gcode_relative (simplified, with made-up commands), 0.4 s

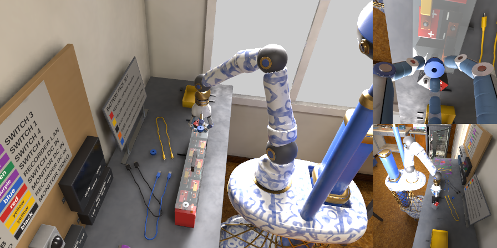R 384 -215 154, -1 0 -100, 92 -38 -1, 36, tips 0 -26 147, 22 13 146, -22 13 146. Base. Camera 304 771 1075, 11 -73 -67, -99 -16 2

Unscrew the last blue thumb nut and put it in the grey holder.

G91 G1 X0.0 Y0.3 Z-0.2 A-0.5 B0.1 C-48.3 S35.5
